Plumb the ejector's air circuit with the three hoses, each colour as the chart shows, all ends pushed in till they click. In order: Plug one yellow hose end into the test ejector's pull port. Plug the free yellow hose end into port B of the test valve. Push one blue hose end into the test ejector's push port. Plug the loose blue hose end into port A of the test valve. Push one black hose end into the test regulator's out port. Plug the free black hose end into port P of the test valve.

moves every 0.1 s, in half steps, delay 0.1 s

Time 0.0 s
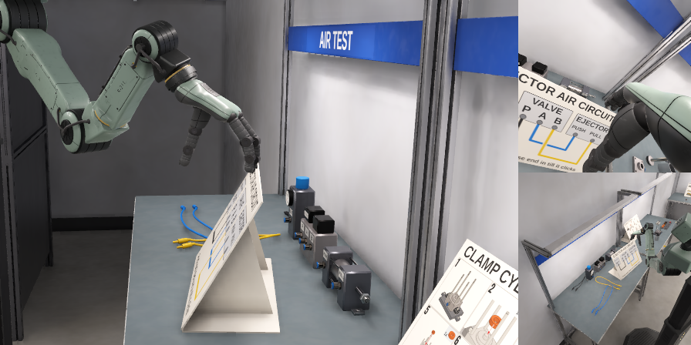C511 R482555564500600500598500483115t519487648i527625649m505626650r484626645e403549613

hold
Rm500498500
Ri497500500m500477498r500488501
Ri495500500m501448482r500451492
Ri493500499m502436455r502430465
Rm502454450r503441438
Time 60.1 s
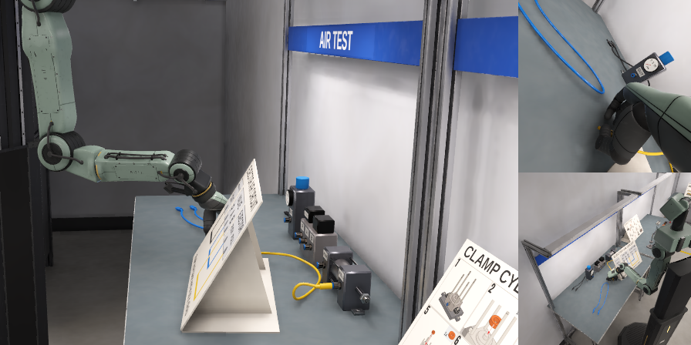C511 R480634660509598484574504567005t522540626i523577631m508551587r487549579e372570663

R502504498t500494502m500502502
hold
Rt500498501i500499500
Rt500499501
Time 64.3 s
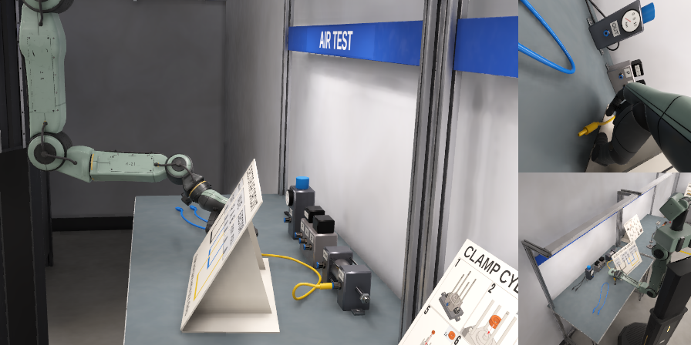C511 R486631645512583446599493512024t521526630i522586631m508552589r487548579e364570664

R502510502
R502506504t500502500i500498500
R503504510504496502500i500498499r500500499
R505502516508490503500t501506499i501494498m500500498r500500497
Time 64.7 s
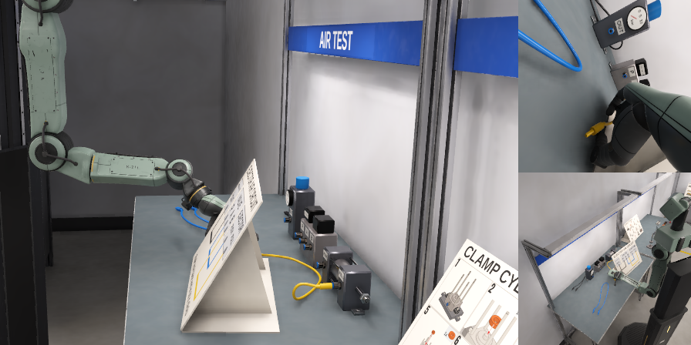C511 R486634646513583446599493512026t522525628i522588631m508552589r487548580e365570664

R506502521514486505500t502512497i502488496m500500496r500500496
R508502525517482509500t502514496i502487495r500500496
R510502527519476511500t502517495i502485494m500500496r500500496
R508502525521474514500t501512497i502489497m500500496r500500497
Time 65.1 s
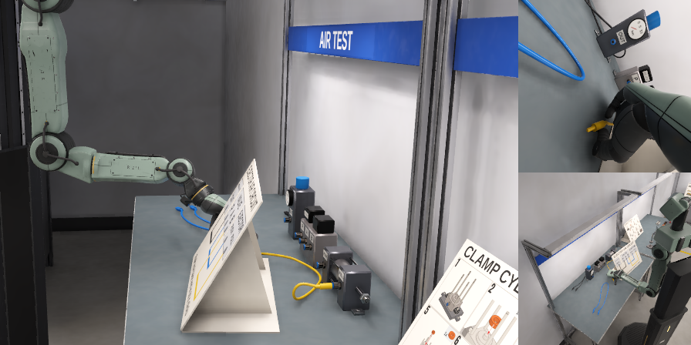C511 R488634651514589456597496522009t523536626i524576627m508552586r487548576e366570664

R508500523521474516500t499489504i498508505m500500505r500500505
R508498523521474516500t499487505i498508507
R507500519519476515500i498510505m500500503
R505502514515480513500t499498501i499503502m500500501
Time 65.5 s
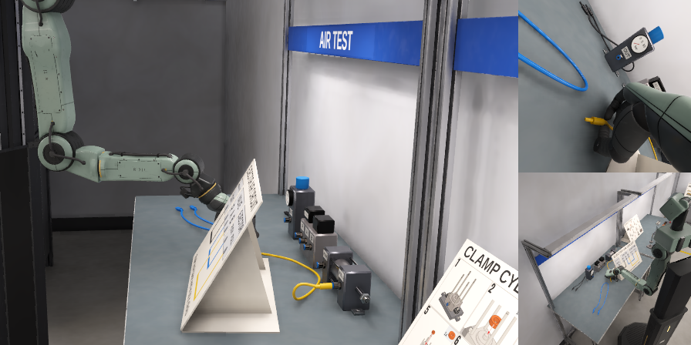C511 R489635657511595472591502541009t523535628i524575629m508552588r487548578e372570664

R503502512511486511500t500502500m500500501
R499502508507492509500t500502500i500502501
R500502504504496504500
Ri500502501
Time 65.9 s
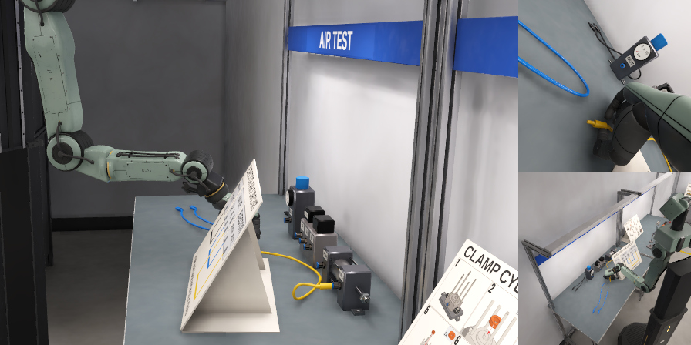C511 R490635660506598481585505552011t522534628i523577630m508552589r487548580e378570663

hold
hold
hold
R498504502500494500500i499502502
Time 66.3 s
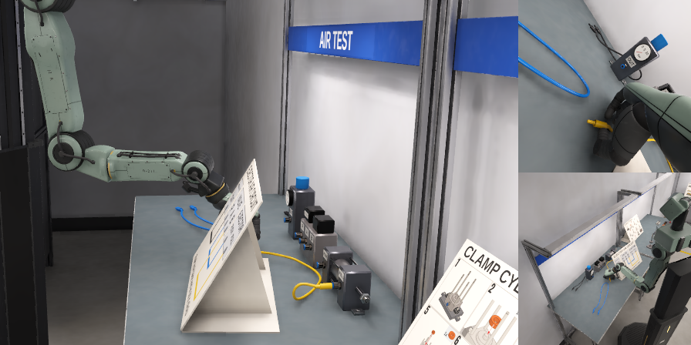C511 R490635660506598482585505552011t522534629i524578630m508552590r487548580e379570662

R496504504500488500500
R492504503500484502500
R490504503500482502500
R492506503500484502500
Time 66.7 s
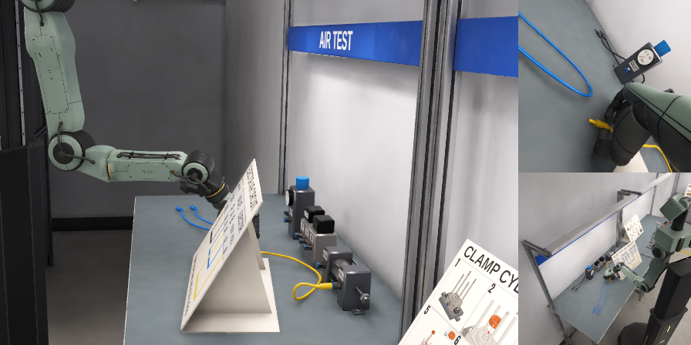C511 R489634661508598483580504560012t522534629i523579631m508552590r487548580e379570662

R494506504500488502500
hold
hold
hold
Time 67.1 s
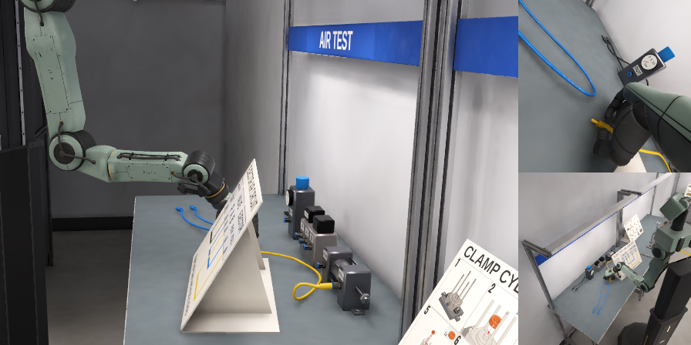C511 R489634661508598484575504566012t522534629i523579631m508552590r487548580e380569662

Rt500503500i500497500
Rt500505500i501495500
Ri501495500
R496504500498500500500i501495500
Ri500496500
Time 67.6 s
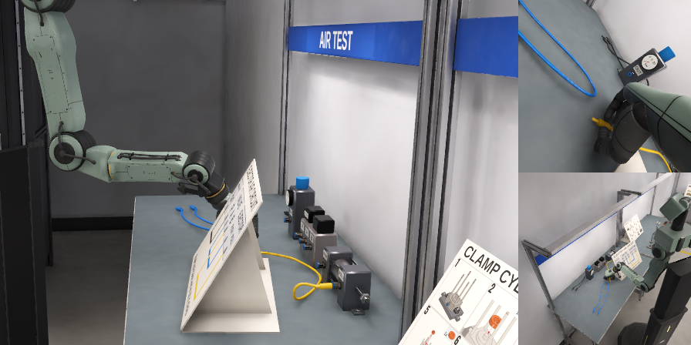C511 R489635661508598484575505566006t522538629i524574630m508552590r487548580e380569662

Rt500501500i500496500
Rt500502500i500496501
Rt500503500i500496501
Rt500499500i500500501
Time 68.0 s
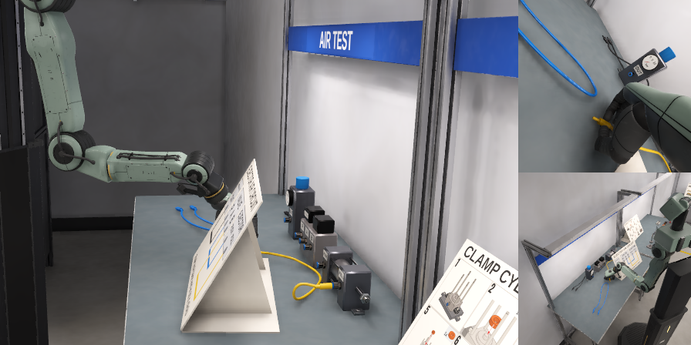C511 R488635661509598483575505566002t522540629i524570630m508552590r487548580e379570662

Rt501508496i501493496m500500498r500500498
Rt502517491i503486491m500499496r500500496
Rt503523487i504480487
R500496500t503521488i504481488m500500496r500500496
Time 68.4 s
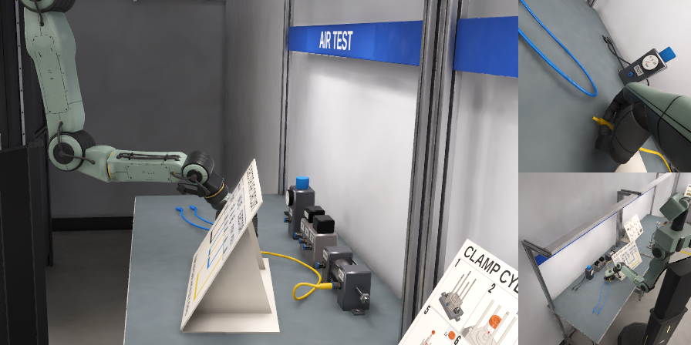C511 R488635661509598483575505566000t522542628i525568629m508552588r487549578e379570662

R500486500t503521489i504479488m500500496r500500497
R500470498t503519491i504481489m500500496r500500497
R500456498t503515493i503484491m500500496r500501497
R500452500t502511495i502488493m500500496r500501497
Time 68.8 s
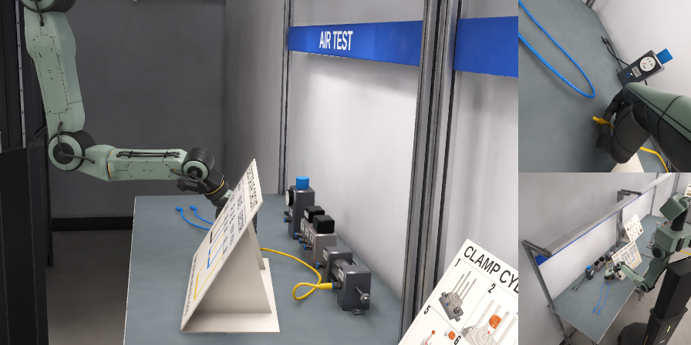C511 R488631661508598483575505566000t522544627i525568630m508552583r487549573e379570662

R500460500t502509496i502489494m500500496r500501497
R500474500t502512494i503487492m500500496r500501497
Rt502509496i502490494m500501497r500501497
R500498500r500501498
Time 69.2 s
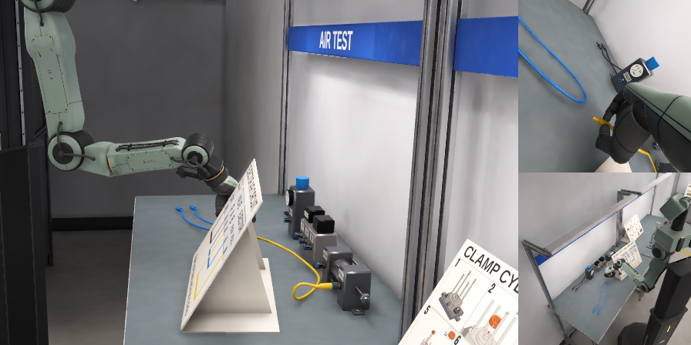C511 R488623661509598483575505566000t522543628i525568630m508552578r487550570e379570662

Rm500502499r500502498
Rr500501499
hold
hold
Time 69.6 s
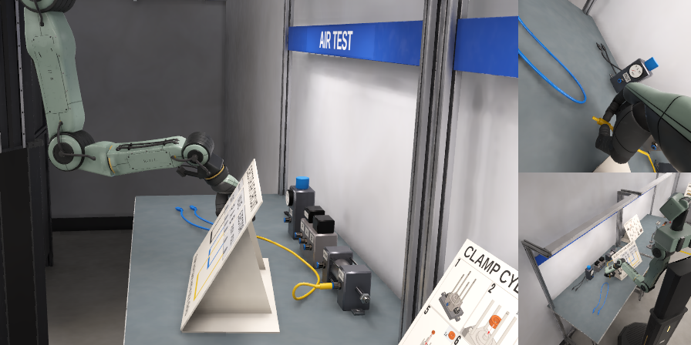C511 R488623661508598483575505566000t522543628i525568630m508554575r487552567e379570662

R508494505502508500500
R517486509504516500500
R523480514506522502500
R529476518508528501500
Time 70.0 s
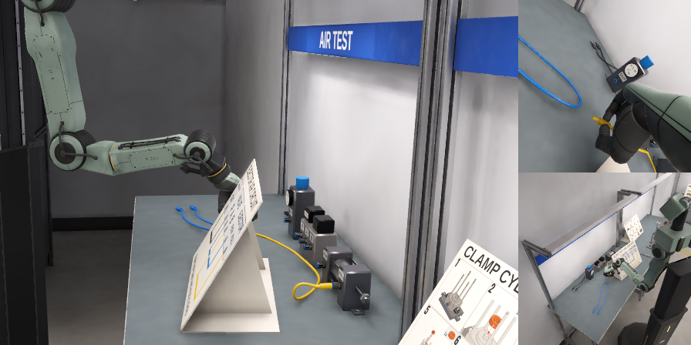C511 R490621663506599485580504559000t522543628i525568630m508554575r487552567e380569662

R533474518508534501500i502489494
R533476518508536501500
R533478517508534499500t502513494i503487492
R533480515506534496500t502515493i503485490
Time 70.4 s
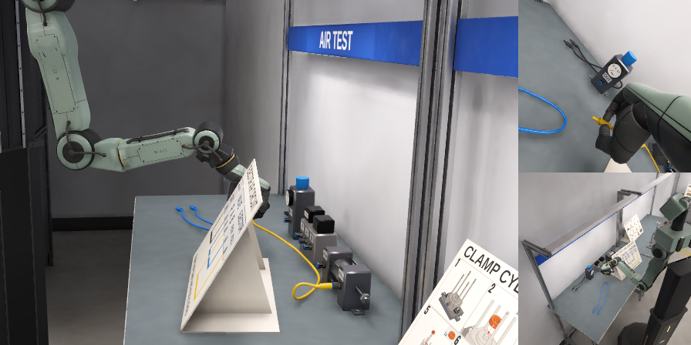C511 R497616667502599490593502537000t522543628i525568630m508554575r487552567e384569663

R531484514506536496500t503517492i503483489
R529488512506536498500t503514493i501485490
R527490510504534498500t503516492i501483488
R523490508502534496500t504518491i504481487
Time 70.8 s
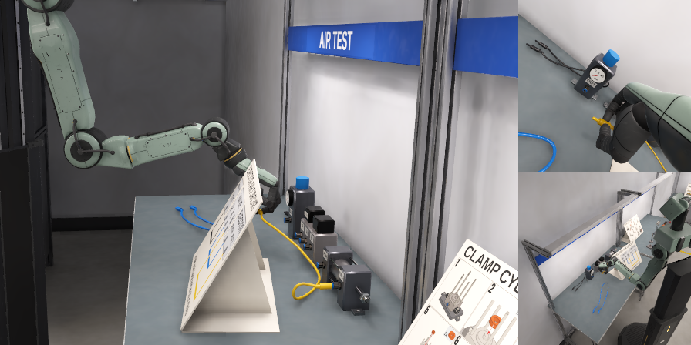C511 R504612670501600494599499510000t522543628i524568630m508554575r487552567e388568664

R520492501502536496500t504520489i505479485
R518494497502536496500
R517496493502536496500
R515498487500536498500t504518491i504481487
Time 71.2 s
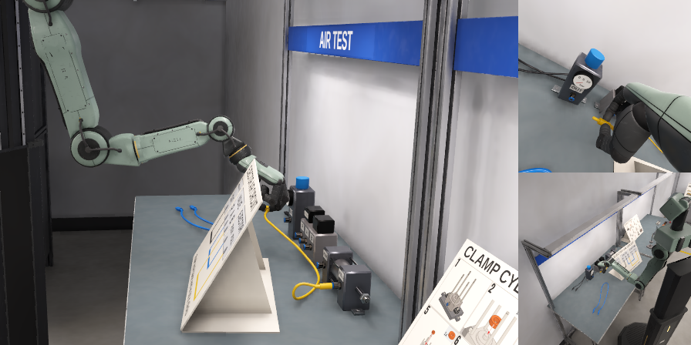C511 R509611670503600496598497483000t522544627i525568630m508554575r487552567e392567666

R513498483500536498500t503514493i503484489
R514500479500536498500t504517492i504482488
R510502475498536498500t503513494i502485490m500501499
R510504471498536498500t503509497i501489493r500501499
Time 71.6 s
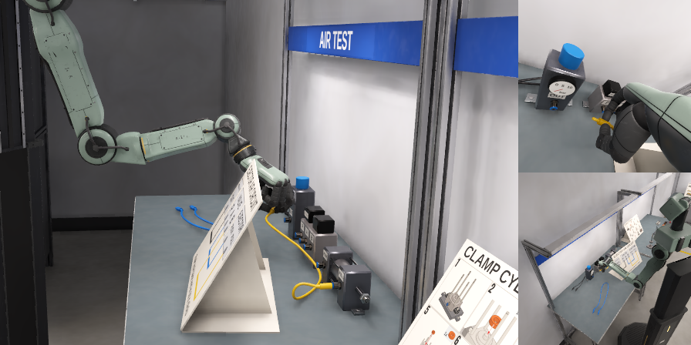C511 R512611666503600496590496456000t522544628i526568630m508554575r487552567e396566667

R513504463498536500500
R513506455498536502500t503511495i502486491r499500500
R512510449498536502500t503509496i501489493r500500501
R510512443498536502500t503512494i503487491m500499501
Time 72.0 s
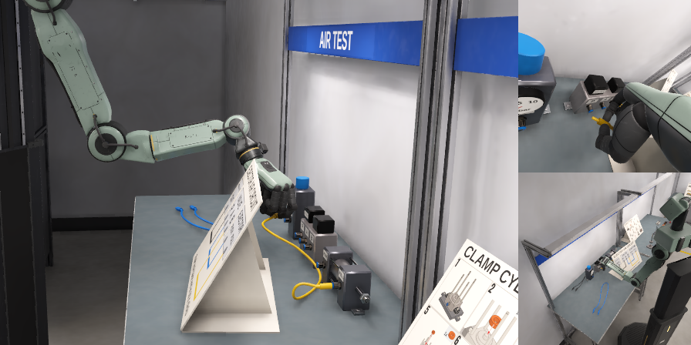C511 R514612657502600495574495433000t523543628i524568630m508555574r486552566e402564668

R511510437498536502500t502514493i503485490r500500501
R511512437500536502500t502517492i500483488
R511512439502536502500t504519490i497482488
R512512445502536502500t505521489i501480485
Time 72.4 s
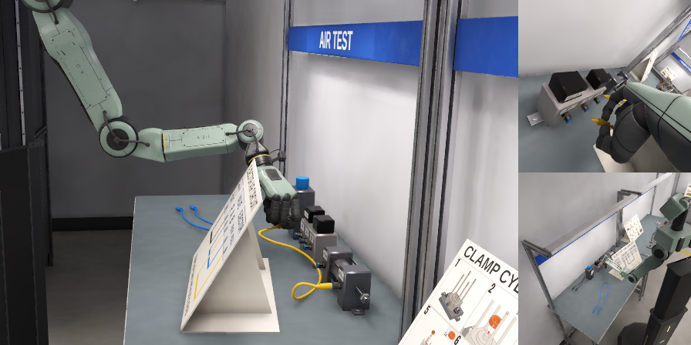C511 R517615643499600495553496415000t522543628i527567630m508554575r486552567e410560666

R512510453504536502500
R511508463506534500500i505480485
R508506471508534499500
R506504476510532497500
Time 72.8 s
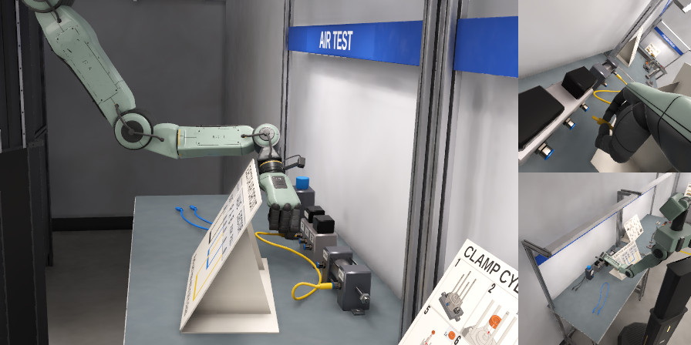C511 R519617634497600500528501404000t523544628i525567630m508554575r486552567e421555664

R503510482512530495500
R503518488512526495500
R502528494506516496500
R500534500502508498500t503516492i504483488r500500499
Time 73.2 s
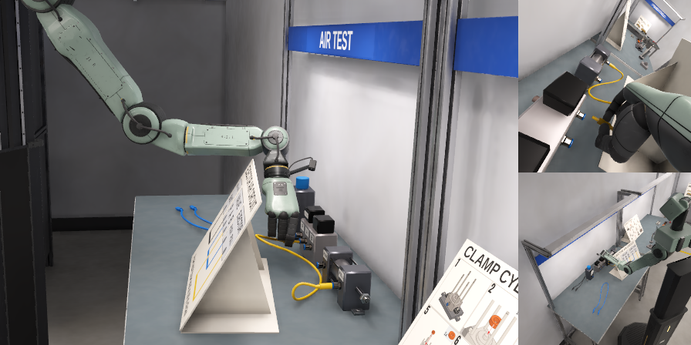C511 R520620631501600509507509401000t523544628i525567630m508554575r486552567e427550661

R498522502t502512494i503486491m500501498r500500498
Rt502508497i502490494
R500500500m500500499
Rm500500501r500500501
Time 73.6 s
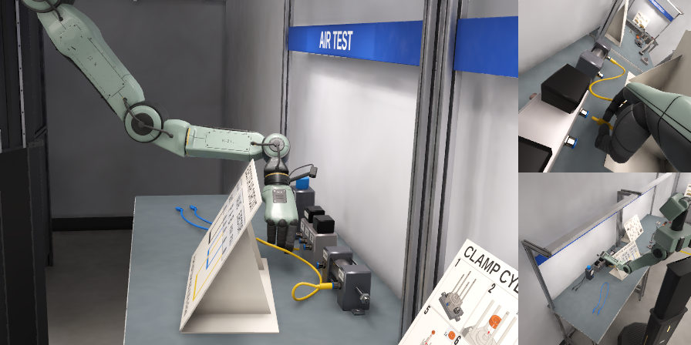C511 R520624631502600509505509401000t524543628i525567630m508555574r486552566e429549661

Ri502491494
hold
hold
hold
hold
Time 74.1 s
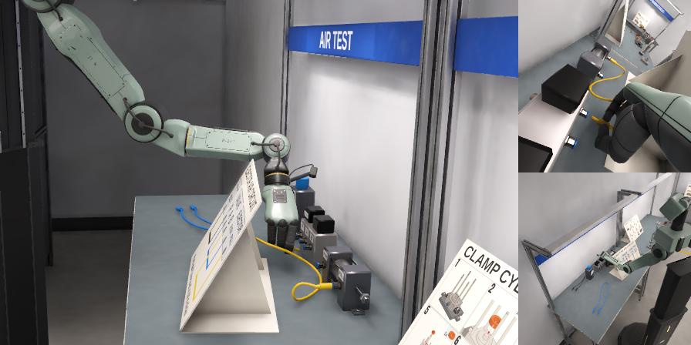C511 R520624631502600509505509401000t524542629i525567630m508555575r486552567e429549661

hold
hold
hold
hold
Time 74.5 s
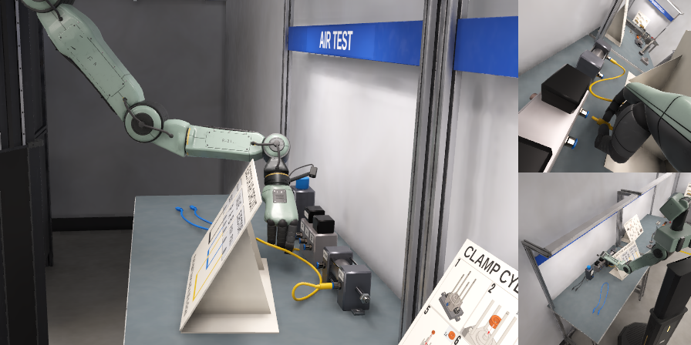C511 R520624631502600509505509401000t524542629i525567630m508555575r486552567e429549661

hold
hold
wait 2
R504500500500500502500
R508498501500500506500
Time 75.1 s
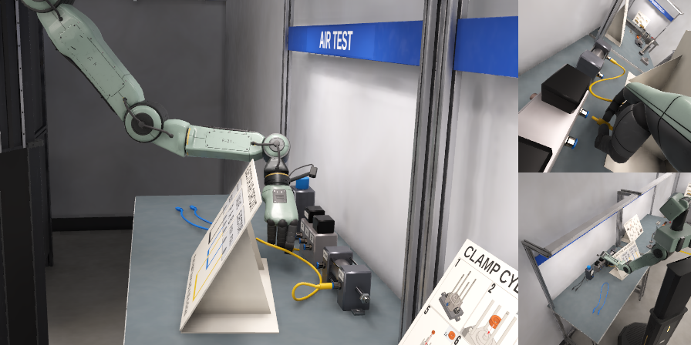C511 R520624631502600509505509401000t524542629i525567630m508555575r486552567e429549661

R508498503500500506500
R508498503500498506500
R508498501
R512496501t500509496m500499501
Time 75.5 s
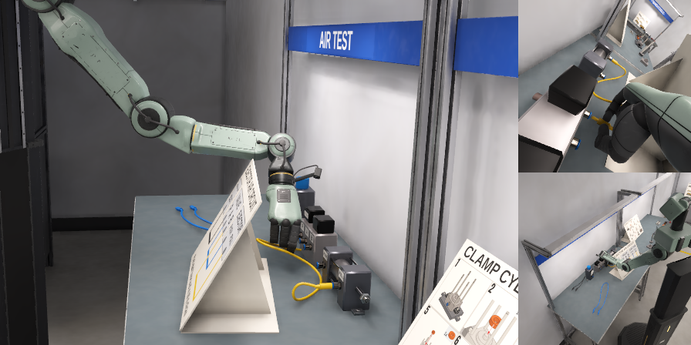C511 R521624631497600509505509401000t524542629i525567630m508555575r486552567e433546661

R510500503
R508500503
R508500503t501510496i502489494
Rt502512495i503487492
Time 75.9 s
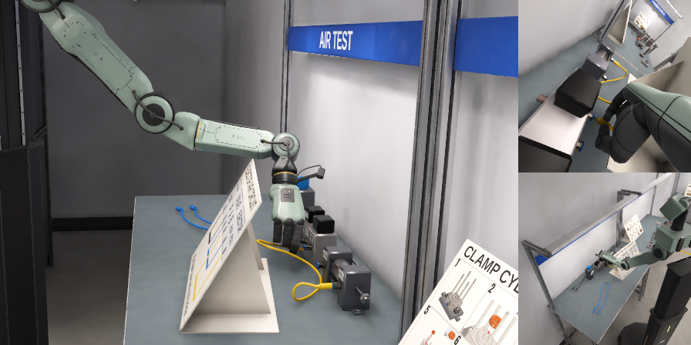C511 R523624631497600509505509400000t523543628i525568630m508554576r486552567e436543661

Rt502514493i503485490
Rt503516491i503482488
Rt504518490i500481486
Rt505520489i502479485
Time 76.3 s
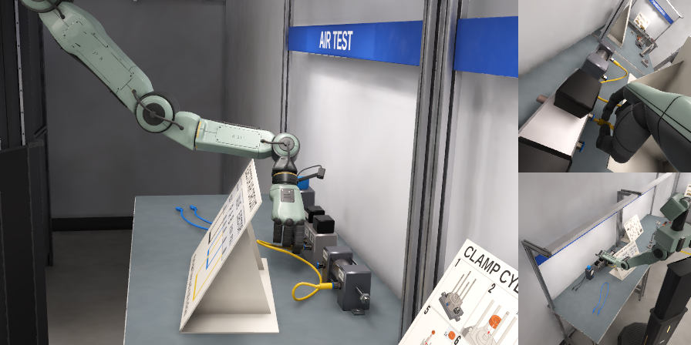C511 R523624631497600509505509400000t521543628i527567630m508554576r486552567e436543661

R500500500i504479485
R492500497
R482500495
R486500497t504516492i503483488m500501499
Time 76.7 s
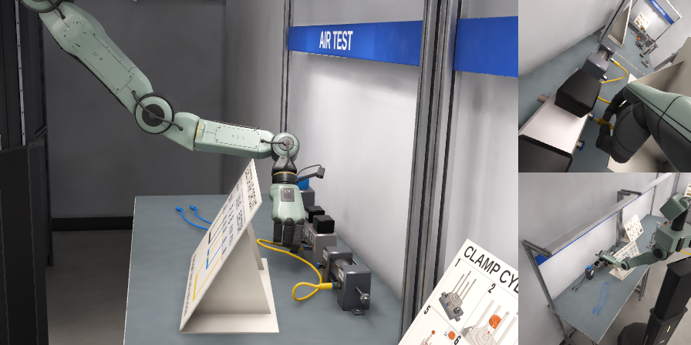C511 R523624631497600509505509401000t522544628i525567630m508554576r486552567e435544661

Rt503512495i502486491m500501498r500500499
Rt503507498i502490494
hold
Rt502508496m500500501r500500501
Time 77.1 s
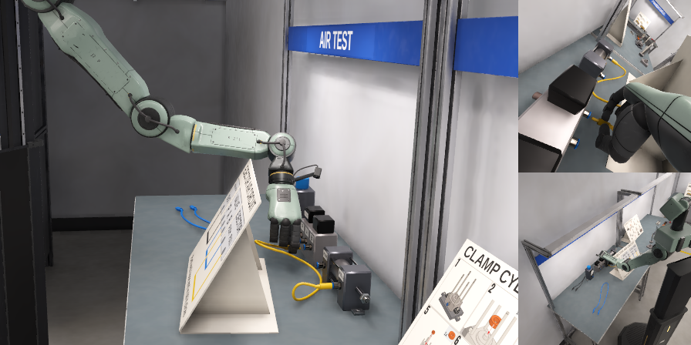C511 R521624631497600509505509401000t523543628i528567630m508555574r486552566e433546661

hold
hold
R502500498500502500500
R506502496500504500500
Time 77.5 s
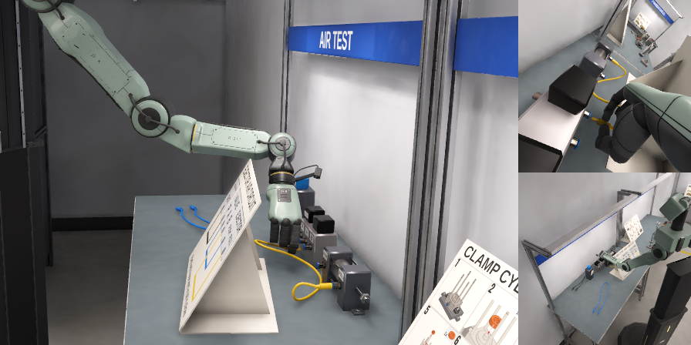C511 R521624631497600509505509401000t523543628i527567630m508555575r486552567e433546661

R508502497
R508502501
R510500503
R510498503
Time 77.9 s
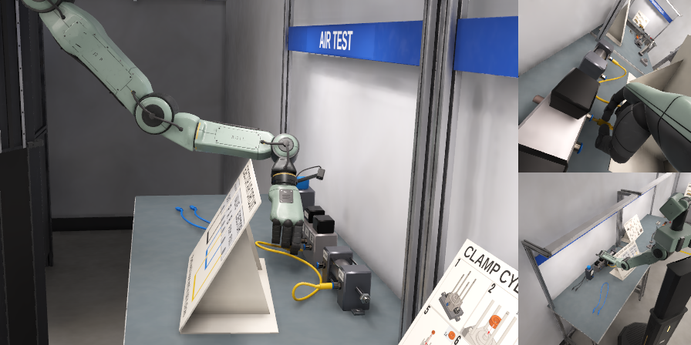C511 R523625631497600509503509400000t523543628i527567630m508555575r486552567e436543661

Rt503510496i500489493m500499501
R506500500500500500500t504512495i501487492
Rt504515493i502485490
Rt503514493
